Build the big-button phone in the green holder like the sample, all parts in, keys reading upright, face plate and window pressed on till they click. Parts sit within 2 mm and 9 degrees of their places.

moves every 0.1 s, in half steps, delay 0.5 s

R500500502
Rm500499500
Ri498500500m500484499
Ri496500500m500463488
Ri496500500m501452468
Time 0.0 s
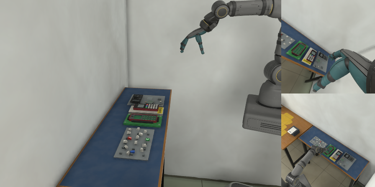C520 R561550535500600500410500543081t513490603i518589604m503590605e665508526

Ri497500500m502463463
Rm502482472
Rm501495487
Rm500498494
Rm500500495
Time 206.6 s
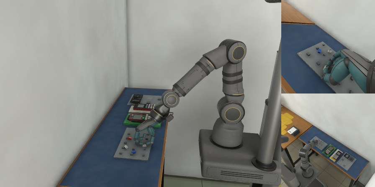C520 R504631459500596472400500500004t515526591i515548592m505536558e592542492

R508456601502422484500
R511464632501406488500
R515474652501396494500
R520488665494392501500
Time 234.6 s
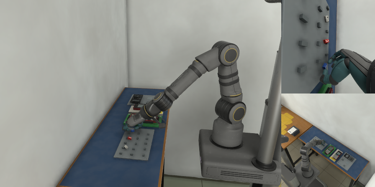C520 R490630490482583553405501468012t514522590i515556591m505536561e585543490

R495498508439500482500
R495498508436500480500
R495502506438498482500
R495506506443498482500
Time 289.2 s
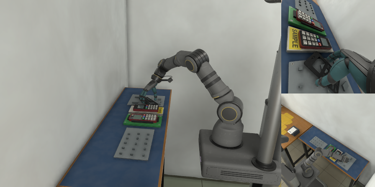C520 R512626571500600500412499452068t513499604i518579605m504580605e563557518

hold
Rt500503500i500496500m500497500
Rt500505500i500494500m500495500
Rt500505500i500494500m500495500
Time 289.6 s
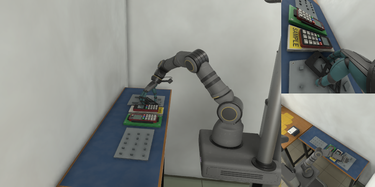C520 R512628571500600500412499452068t513499604i518579605m504580605e563558518

Rt500505500i500494500m500495500
Rt500505500i500494500m500495500
Rt500501500i500499500m500495500
Ri500499500m499500500
Rt500506500i500496500m500499500
Rt500511500i499494500
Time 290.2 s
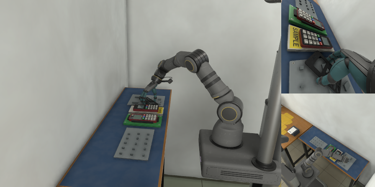C520 R512628571500600500412499452060t513503604i518574605m504576605e563558518

Rm500498500
Ri499493500m500497500
Ri500493500
hold
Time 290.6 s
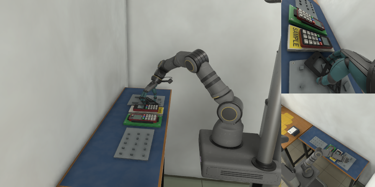C520 R512628571500600500412499452057t513503604i518572605m503573605e563558518

hold
R500490500
R500478498500504498500
R495464487503520490500
R492454475506538482500e518466443
R488444461509558473500e524460424
R487436452507570469500e526462418
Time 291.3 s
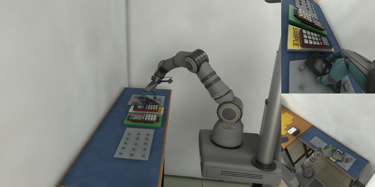C520 R512628571500600500412499452055t513505604i518572605m503573605e563558518

R485432448503578466500
R483432448499580468500
R484440442497584474500
R482450434494584477500
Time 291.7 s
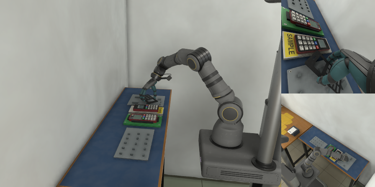C520 R512622568506600501407506463055t513505604i518572605m503573605e565555514

R481466424493586485500
R482480418493586491500e518494438
R483492412496588498500e523496430
R485500410502588504500e524502418
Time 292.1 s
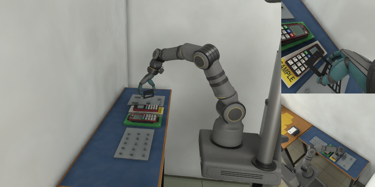C520 R510611559524597496403525506055t513505604i518572605m503572605e569549501

R485512410507588509500e520512403
R487522412513586511500e509530384
R488532418519584514500
R487542424525582513500
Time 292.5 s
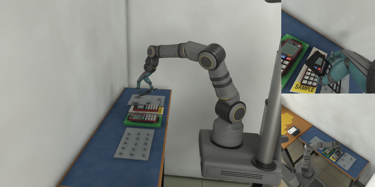C520 R507605546526594480420533550055t513505604i518572605m503572605e572547492

R489550429531582511500
R488556435533578507500
R491554447532568503500
R494548463524554500500
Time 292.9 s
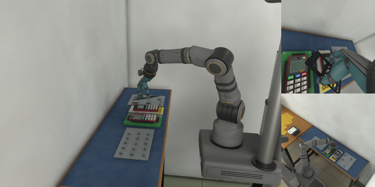C520 R504608531510596474454527584055t513505604i518572605m503572605e575549476

R496534480514534499500
hold
hold
hold
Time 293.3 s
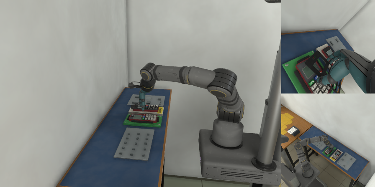C520 R502615521496599488491511599055t513505604i518572605m503573605e573563454

hold
hold
hold
R500500504
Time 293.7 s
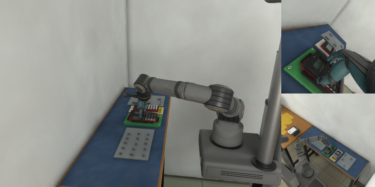C520 R501621516494600501516500599055t513505604i518572605m503573605e569575447

hold
hold
hold
hold
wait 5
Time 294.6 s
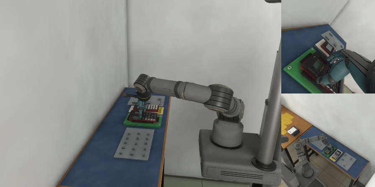C520 R501621516494600501516500599055t513505604i518572605m503573605e569575447

R500502502498500500500
R500506502494500499500
R500508502
R500508502
R500508502
R500508502
R500506502
R500506502
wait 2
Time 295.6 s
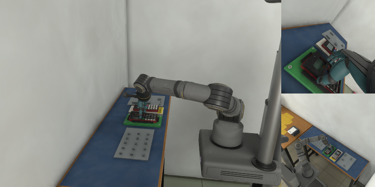C520 R501623516494600498516502599055t513505604i518572605m503573605e568574448

hold
hold
Rt500505500i500497500m500498500
Rt500499500i500499500m500499500
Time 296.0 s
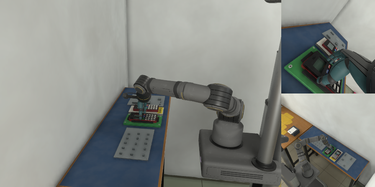C520 R501624516494600498516502599055t513505604i518572605m503573605e568574448

Ri500501500m500501500
Rt500498500i500502500m500502500
Rt500498500i500503500m500503500
Rt500497500i500503500m500503500
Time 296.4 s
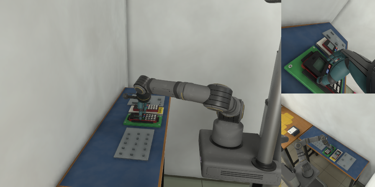C520 R501624516494600498516502599055t513505604i518572605m503573605e568574448

Rt500498500i500503500m500503500
Rt500499500
R500494502t500501500
R500486502
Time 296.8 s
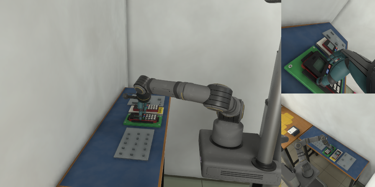C520 R501624516494600498516502599058t512503604i518573605m503573605e568574448

R500482502
hold
hold
hold
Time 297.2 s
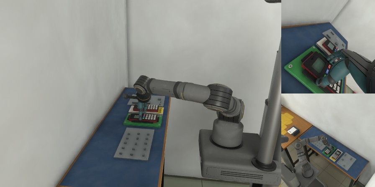C520 R501624516494600498516502599064t512501604i518577605m503577605e568574448

hold
hold
hold
hold
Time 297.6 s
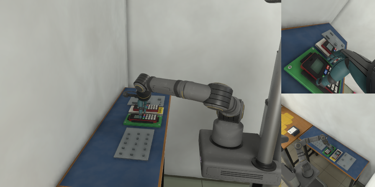C520 R501622516494600498516503599063t512501604i518577605m503577605e568574448

R498498500505490509500t500507500i500494500m500495500
R498498500508480519500t500512500i500488500m500489500
R498500500514472525500t500513500i500488500m500488500
R502506500513472527500t500502500i500499500m500499500
R502506502510480519500t501506500i500497500m500499500
Rt500502500i500497500m500496500
Rt500501500i500497500m500497500
Rt500505499i500495499m500496499
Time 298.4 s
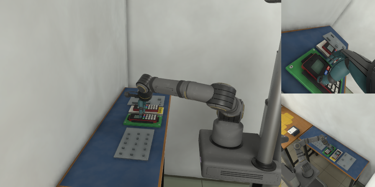C520 R501622516488599501509500600048t512509604i518569605m503570606e571573447

Rt499500500i500499500m500499500
Rt500504500i500497500m500498500
R500506502t500500501i500500501m500499500
R500512502i500501500
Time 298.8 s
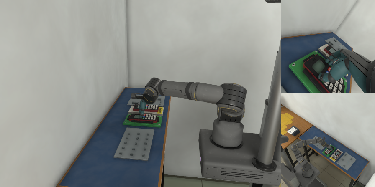C520 R501622516478597504498495600038t513514604i518564605m503566606e578573443

R500516502t500499500
R500520502t500499500
R500524502
R498528502t500499500
R498528502
R498530502t499498500
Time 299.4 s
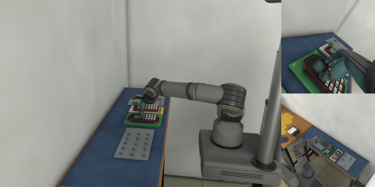C520 R501623516478597504498495600034t513517605i518562606m503563605e578573443

Rm499500501
Rt499499501m499501501
R498528500t500504501i500497500m500500501
Rt500508500i500495500m500499501
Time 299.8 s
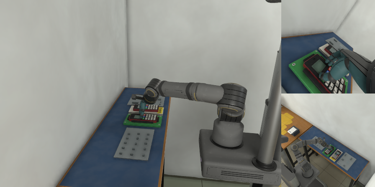C520 R501623516477597504498495600034t513516604i518563605m504563605e578572443

hold
R496502504500500500500i500497499
R498500502500502498500t500504500i500501500m499499501
R498498502t499499500i500505500m499501501
R500498500t499492501i500508501m500503501
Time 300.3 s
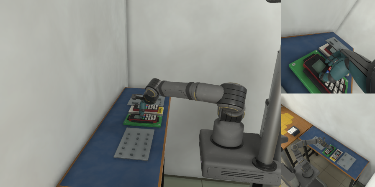C520 R501623516477597503498496600034t513516604i518562605m504563604e578572444

Rm500504501
hold
hold
hold
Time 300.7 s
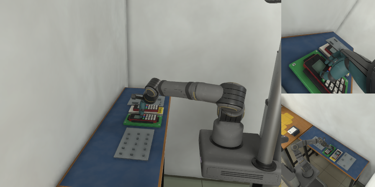C520 R501623517478597503498497600028t513520604i518558605m504563604e578572444

hold
Rt500497500i499504500m500496498
Rt500490501i498511501m500482489
Rt500483500i496518500m501472473
Rt501480498i496518498m502476465
Rt501485497i497512497m502486471
hold
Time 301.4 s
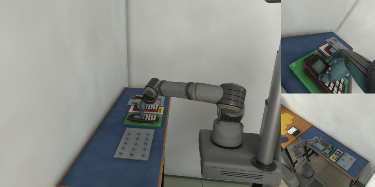C520 R501623516478597504499496600041t512513605i518566606m503567606e578573443

Rt500496499m500498494
Rm500500496
Rm500501497
hold
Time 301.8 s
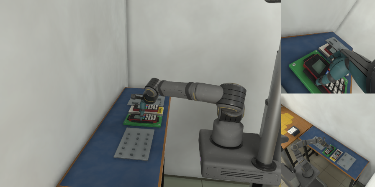C520 R501623516478597504499496600049t512501606i515581606m504544588e578573443

R499496506500498500500t500508501i500496500
R498484518496492502500t500512498i499491495m500500499
R496474536488484501500t500515493i500489491
R489472569474468499500t500514487i500491489
R482480597464454498500t500511489i500492489
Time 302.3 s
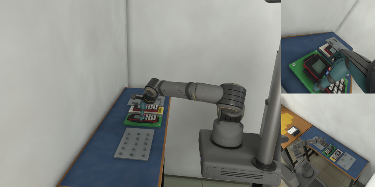C520 R501623516478597504499496600060t513489603i513586605m505536563e578573443

R481488611462446498500t500508494i500492495
R485492609466446499500t499501501i500498500
R490492605470448499500t500500499i500501498e476450660
R497490612474444499500t500503498i500499498e464482643
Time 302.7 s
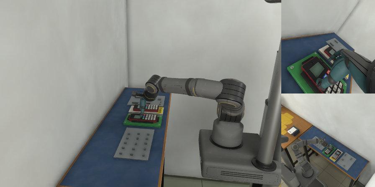C520 R500620519478597499493499600040t513503600i513574600m505537562e578569446

R504492623478440500500t500502498i500499498e447508629
R513496634484436502500t500503499i500497499e439526625
R520502643491432507500e439542627
R530514644500430516500t500504499i500496499m500500498e455548628
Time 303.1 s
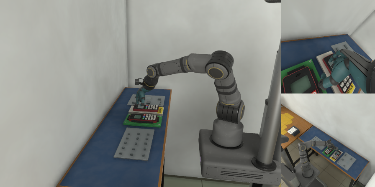C520 R498619536484595473465520591028t513511593i513568594m505537562e574551472

R542532641507428527500t500499500i500499500m499500500e475550628
R552546628511434535500t500501500i500497500m500500499
R555554610510442541500t500499500i500500501m500500501
R548552585508454537500i500498500
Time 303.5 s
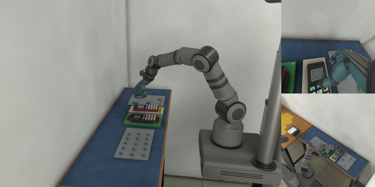C520 R499617555497591458437531572025t513513591i513566591m505537562e567550494

R536548560507468531500i500501500
R521536534504480520500
R510522517i500501500
hold
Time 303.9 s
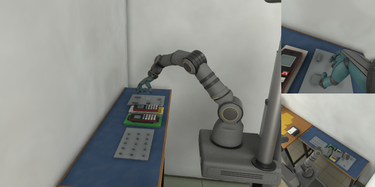C520 R506622578500592461411518541023t513515591i513563591m505537561e561558515

hold
hold
R500500500500500500500
hold
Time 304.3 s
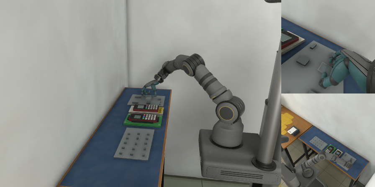C520 R512629588492593464403501524023t513514590i513564591m505537562e563565529

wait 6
R498500498
hold
hold
hold
hold
R498502496
R497506492
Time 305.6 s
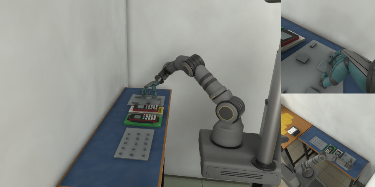C520 R512630589491593464403500523023t513514590i513564591m505537562e563566530

R495508489
R495508491
hold
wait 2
R498500500t500502500i500497500
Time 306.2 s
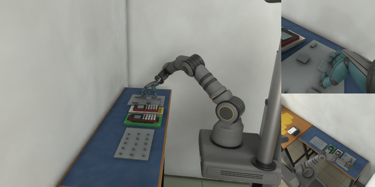C520 R512630588491593464403500523023t513514590i513564591m505537562e563566530

Rt501504500i501495500
hold
Rt501503500i501495500
Rt500502500i500495500
Rt500503500i500495500
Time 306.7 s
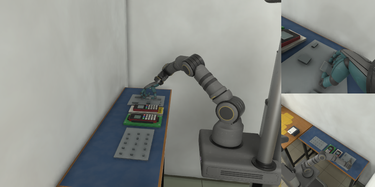C520 R511632587491593464403500523023t513514590i513564591m505537562e562565529

Rt500499500i500499500
Rt500501499i500499499m500500498
Rm500500497
Rt500503499i500497499
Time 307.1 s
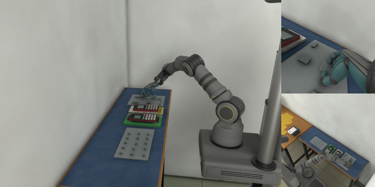C520 R511632587491593464403500523017t514518590i514558592m505537562e562565529

Rm500500497
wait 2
R497486488
R495472473
R489458447502498498500
R484454422
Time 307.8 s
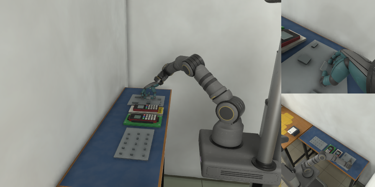C520 R511632587491593464403500523016t514518590i514558591m505537559e562565529

R476456393502496496500
R472462375503496494500e533438409
R472474361505494494500e541442410
R470486356505494494500
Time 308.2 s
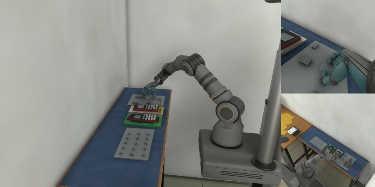C520 R511631586491593464403500523016t514519591i514558592m505537558e563564528

R470494354505494494500
R468498354
R468502354502494496500
R470504356502494496500
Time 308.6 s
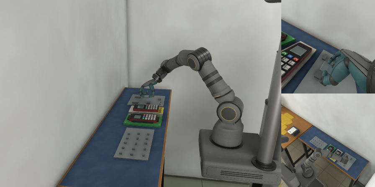C520 R507623570493594465402501522016t514519591i514558592m505537558e567554516

R473506371505494494500
R477508387
R482514418
R487520444500498498500
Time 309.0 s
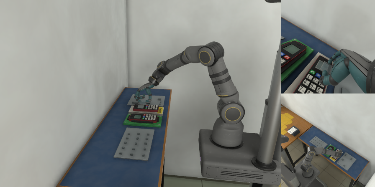C520 R502621546497595468402503519016t514519591i514558592m505537558e576546503

R493516471
hold
hold
hold
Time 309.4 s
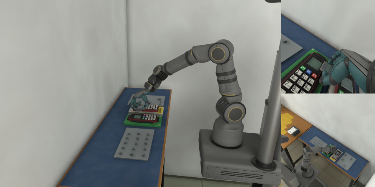C520 R498622525500595470401505517016t514519590i514558592m505537558e584543498

hold
hold
hold
hold
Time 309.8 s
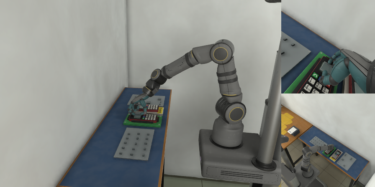C520 R496625516501596470401506516016t514519590i514558592m505537558e584543497

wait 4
R502504502492500503500
R502508504481498506500
R502512504481498506500
R500510502
hold
R498504500
R496502498
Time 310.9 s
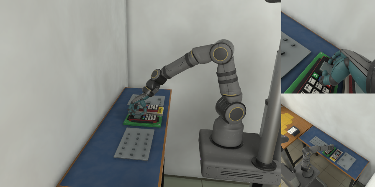C520 R496625516500595468401505515015t514519590i514558592m505537558e584543497

R492502495
hold
hold
hold
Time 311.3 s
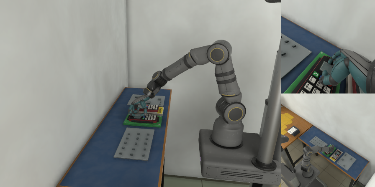C520 R496626516498593462401504514015t514519590i514558592m505537558e582544498

Rt500501500i501498500
Rt501500500i500499500
Rt500499500i500501500
Rt500498500i499502500
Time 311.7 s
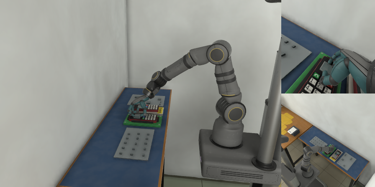C520 R496627515498592462401504514016t513519591i514558592m505537558e581544498

Rt500497500i500503500
Rt500498500
Ri500503500
hold
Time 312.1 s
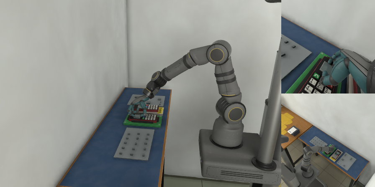C520 R496627515498592462401504514016t513519591i514558592m505537558e581544498

R498496502t500501500i499503501
R500490502
R500486502
Ri500501500m500500501
Ri500500499m500500503
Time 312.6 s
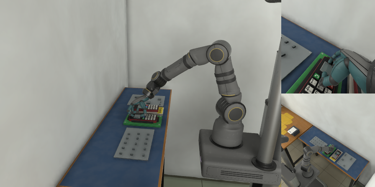C520 R496627515498592462401504514020t513516591i514560591m505537558e581544498

Rm500500504
hold
Rm500500502
R500500502504500500500t501505499i501495500
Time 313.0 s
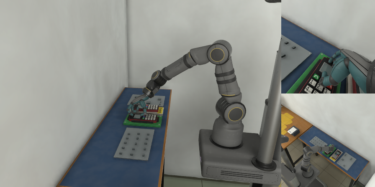C520 R496625515498593462401504514020t513517591i513562592m505537558e582544498

R501498506512500501500m500500501
R503500508520500504500t501504500
R503504506526502505500t500502500i500495500
R502508504522502504500i500495500
Rt500502500
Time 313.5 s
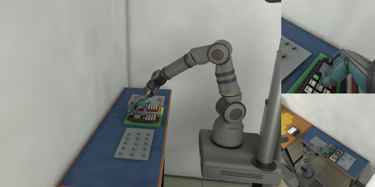C520 R496625515499592462401504514020t513517591i514562591m505537561e582544498

Rt500503500i500498500
R500500500i500500501
Rt500501499i500498499m500500499
Rt500501500i500499500m499500500
